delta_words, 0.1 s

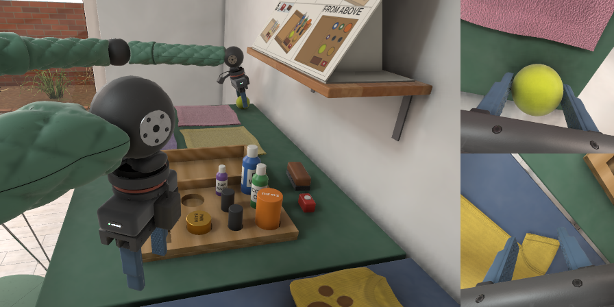R -98 329 325, 0 100 0, 27 0 96, 54. L 75 428 1414, 25 97 7, -25 0 97, 64. Base. Camera 460, 2 44 90, 100 -4 0

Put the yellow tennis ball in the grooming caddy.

R right 0 L up 1 close 5 B500500500
